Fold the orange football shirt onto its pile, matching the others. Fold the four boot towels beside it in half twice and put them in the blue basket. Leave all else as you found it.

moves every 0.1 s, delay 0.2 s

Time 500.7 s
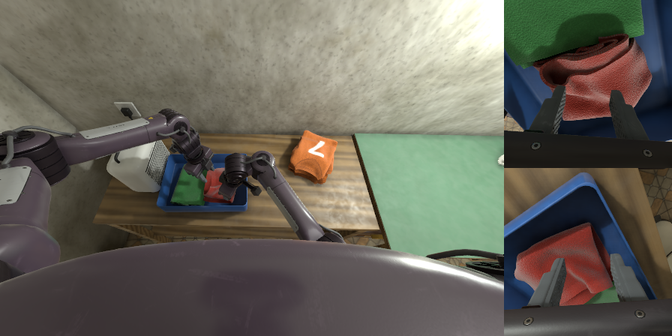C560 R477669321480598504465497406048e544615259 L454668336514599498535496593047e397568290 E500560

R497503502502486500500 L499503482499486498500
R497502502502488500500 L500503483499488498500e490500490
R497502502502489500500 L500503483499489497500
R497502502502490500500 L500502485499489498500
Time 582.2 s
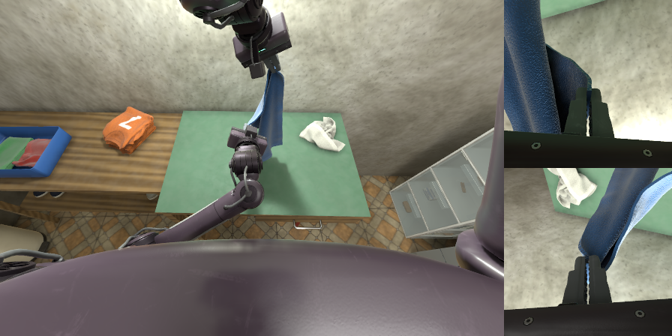C560 R515570367538580545410544497003e542492289 L493618361498540592407464513003e435616258 E500560

R498501497501489497500 L481492498499505510500e477494504
R498501497501488497500 L480492498499504510500
R498501496501487497500 L481491498499505510500
R499501496501488496500 L482489498499505511500
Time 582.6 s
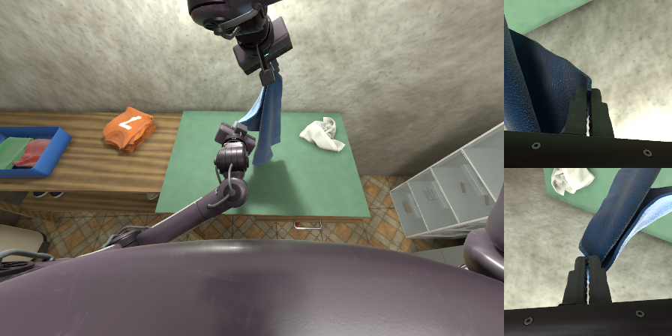C560 R514571366533578553415549480003e546490287 L484615360498541591416450521003e426614258 E500560

R499501496501488496500 L481489498499505511500
R498501496501487495500 L481488498499505511500
R498501496502487495500 L482488498499505511500
R498501496502488495500 L482488498499505511500
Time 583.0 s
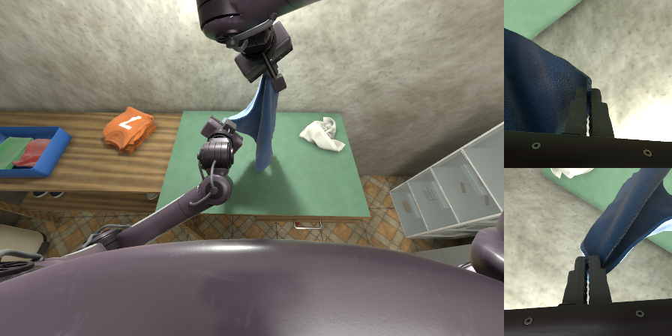C560 R513572365528576559422554468003e549488286 L476611360499543590426439528003e416610258 E500560

R498501496502488495500e501496495 L483487498499506510500
R499501496502488494500 L485486498499506510500
R499501495503488494500 L485484498499505511500
R498501496503488494500 L486483498499505511500
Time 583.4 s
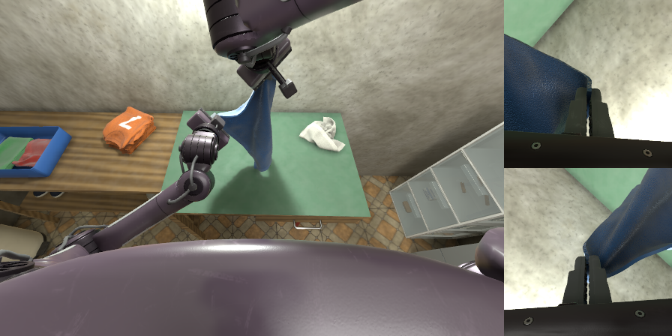C560 R512573364522572566434561456003e551485283 L468605360499544590439429535003e407606257 E500560

R499502496503488494500e505501502 L487483499499506510500
R499502496503488493500e509504506 L488484499499506510500
R499502496503488493500e507504506 L489484499499506510500
R499501496503489493500e507504505 L490483499499505510500
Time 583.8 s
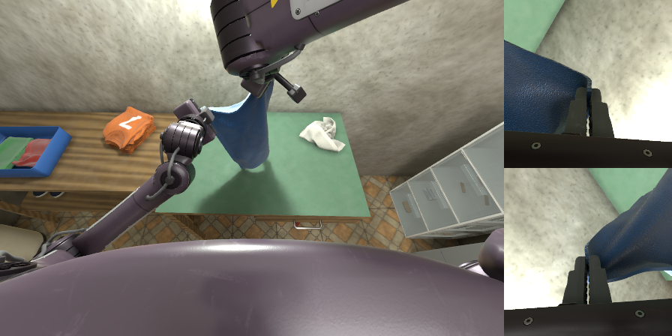C560 R510574362515566574452570448003e553485283 L461597360500546589456420541003e403605253 E500560

R499501496503490493500e508506507 L490483498499505510500
R499501496503490493500 L490483499499505509500
R499501497504490493500 L490484499499505509500
R499501497504491493500 L491484499500505509500
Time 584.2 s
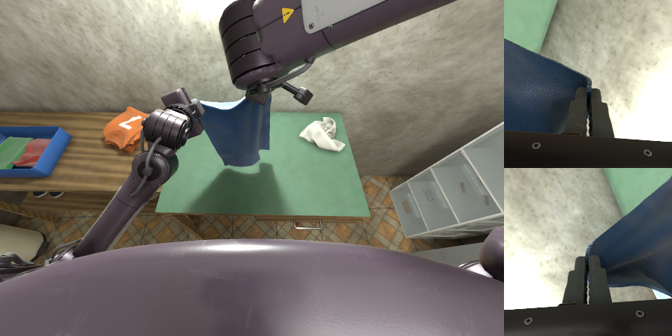C560 R509575361511562578466576445003e556486285 L456591360500547588469416545003e410610248 E500560

R499501496503491493500 L492484499500505509500
R499501496503492494500 L492485499499504508500
R499500497504493494500 L494485499499504507500
R499500497504493494500 L494486499499504507500
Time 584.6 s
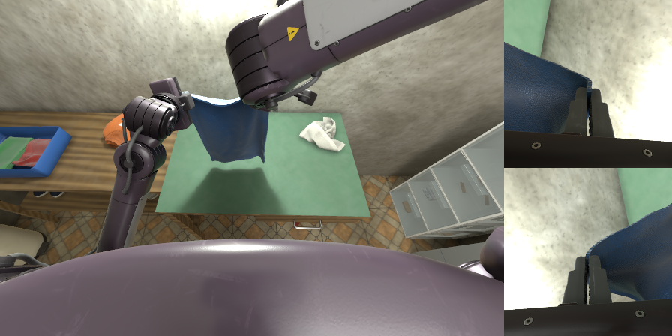C560 R508576360505556583483582445003e556486284 L452584360500549587485414548003e423615248 E500560

R499500497503493494500 L494486499500504507500
R500501497503494495500 L495486499500504506500
R500500497503494495500 L496488499500503506500
R500500498502495495500 L497490499500502505500
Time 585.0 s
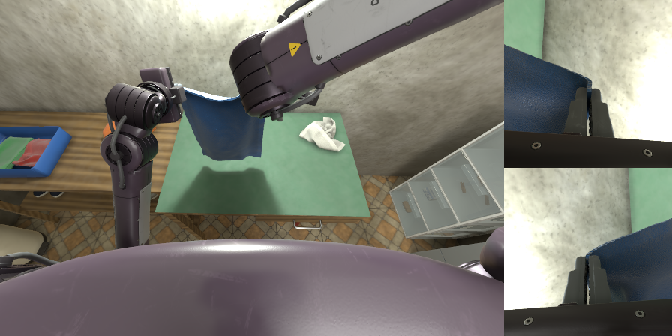C560 R508576360502552586495586449003e555485284 L449578360501549587496413549003e436617251 E500560

R500500498 L498493499500502503500
hold
hold
hold
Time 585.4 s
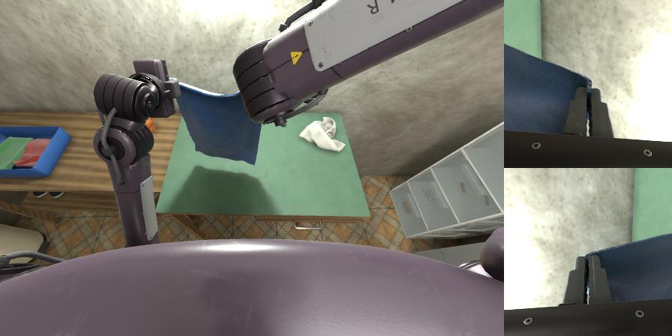C560 R507576359501550586500586450003e554485283 L448576360501550587500413550003e440617254 E500560

hold
hold
hold
L501499498
